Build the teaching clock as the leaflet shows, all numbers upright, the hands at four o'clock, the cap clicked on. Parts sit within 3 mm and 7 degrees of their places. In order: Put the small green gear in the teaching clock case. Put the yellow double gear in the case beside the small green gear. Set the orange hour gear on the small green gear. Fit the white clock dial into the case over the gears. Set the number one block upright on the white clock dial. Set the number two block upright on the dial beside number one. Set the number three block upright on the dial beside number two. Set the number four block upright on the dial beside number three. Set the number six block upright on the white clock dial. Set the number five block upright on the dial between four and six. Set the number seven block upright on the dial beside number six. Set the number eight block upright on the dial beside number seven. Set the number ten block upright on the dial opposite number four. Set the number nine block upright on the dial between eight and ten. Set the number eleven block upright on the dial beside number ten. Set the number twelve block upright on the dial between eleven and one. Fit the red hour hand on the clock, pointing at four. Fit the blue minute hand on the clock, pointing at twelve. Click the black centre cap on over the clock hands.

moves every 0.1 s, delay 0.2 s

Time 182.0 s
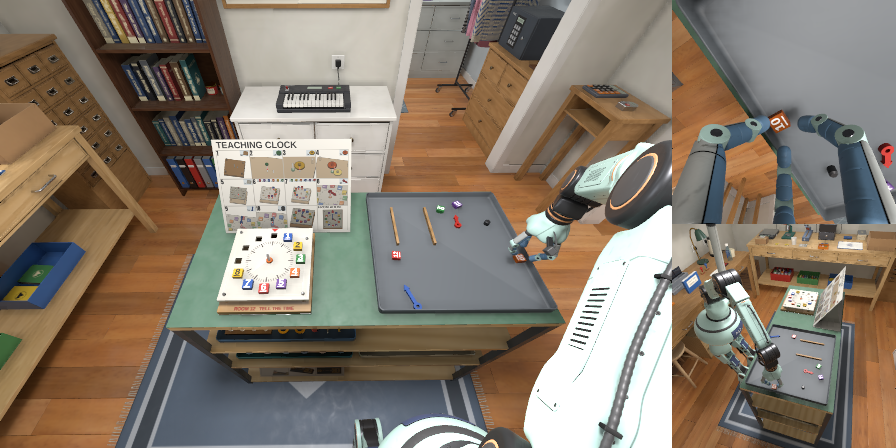C550 R638664360499600500443500582038t500473647i523513647m476514646e595551302 E500550

hold
R500507500
R500514500
R500516500
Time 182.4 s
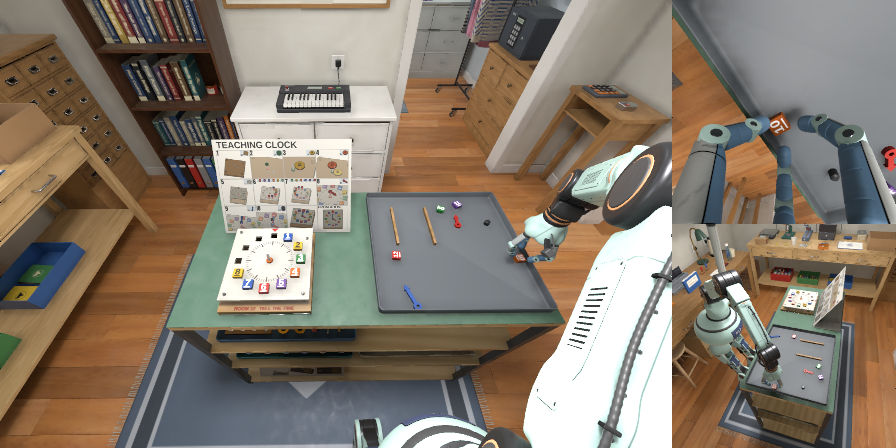C550 R638665360500600500443500582038t500473647i523513647m476514646e595552303 E500550

R500512500
R500507500
hold
hold
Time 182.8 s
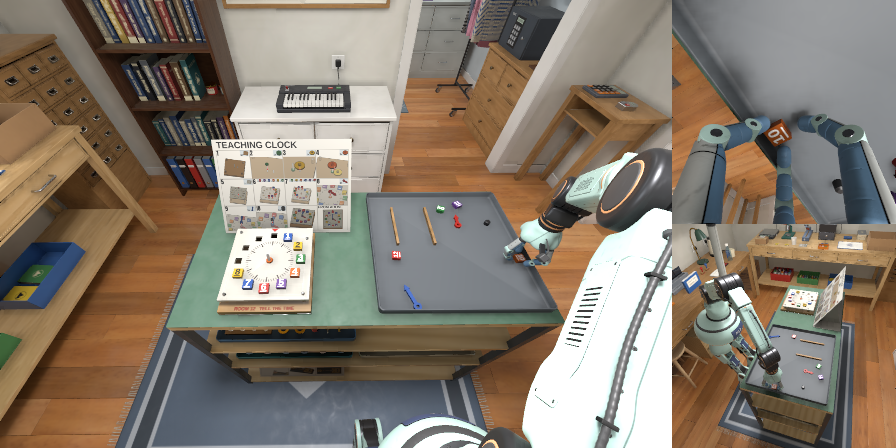C550 R638671360500600500443500582038t500473647i523513647m476514646e596555304 E500550

Rt500505500i496498500m503498500
hold
Rt500506500i496498500m503498500
Rt500506500i496497500m504498500
Rt500501500i496497500m499500500
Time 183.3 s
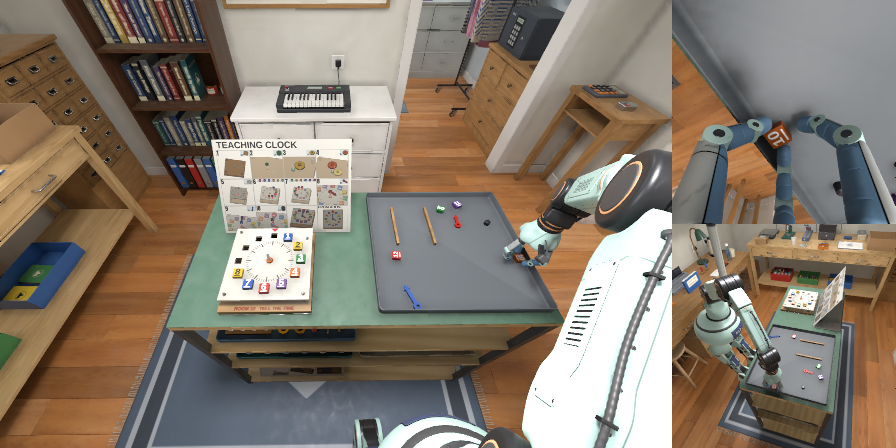C550 R638672360500600500443500582032t500477647i521512647m478513646e596555304 E500550

Ri496497500m499500500
Ri495498500
Ri495498500
Ri495498500
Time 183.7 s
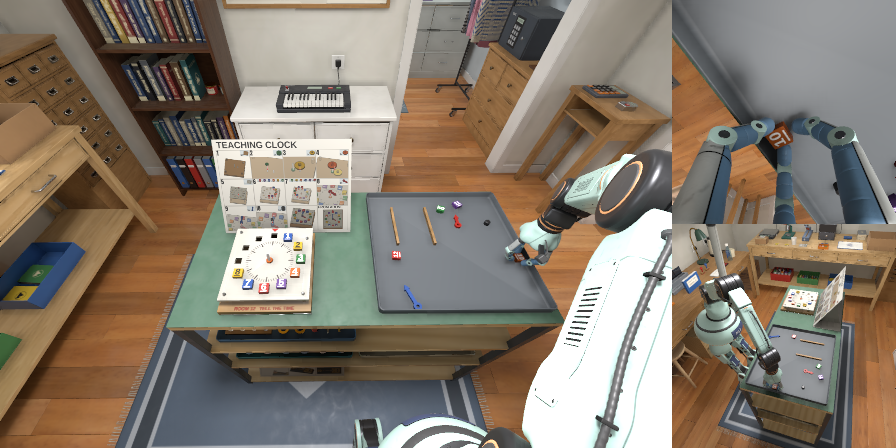C550 R638672360500600500443500582028t500479647i517509647m479513647e596555304 E500550

Ri495497500
Ri495497500
Ri495497500
Rt500503499i498499498m502499499
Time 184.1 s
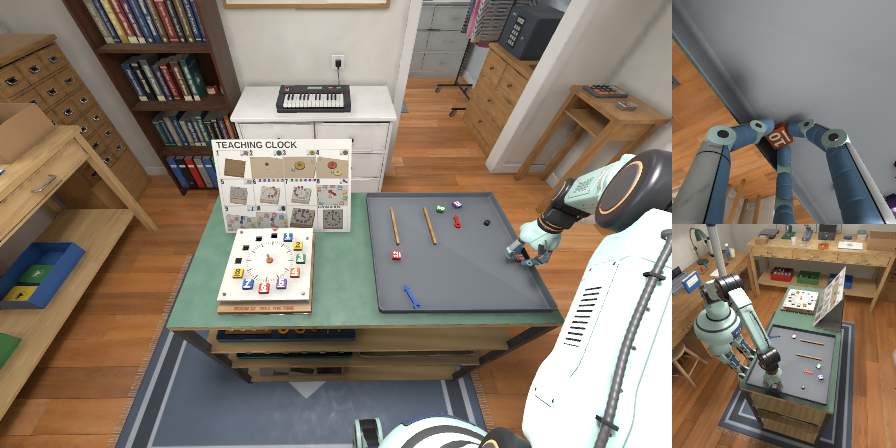C550 R638672360500600500443500582024t500478647i511507647m478513647e596555304 E500550

Rt500506498i495497496m506496498
hold
Rt500505498i495497497m507496497
Rt500506498i495497497m508495497
